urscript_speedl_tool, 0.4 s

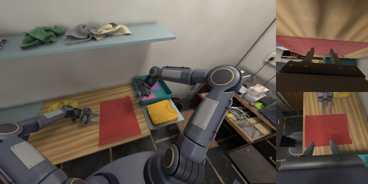R -12 542 448, -55 82 -16, -28 0 96, 52. L -325 742 400, 69 71 16, -22 -1 97, 52. Base. Camera 1573, 0 73 68, 100 0 0

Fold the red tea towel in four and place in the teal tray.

speedl(in_tool([0.000, 0.000, 0.000, 0.00, 0.00, 0.00]), a=5) # right
rq_move(134) # right
speedl(in_tool([0.011, -0.039, 0.051, -0.02, 0.00, -0.03]), a=5) # left
rq_move(134) # left
set_base([0.000, 0.000, 0.000])
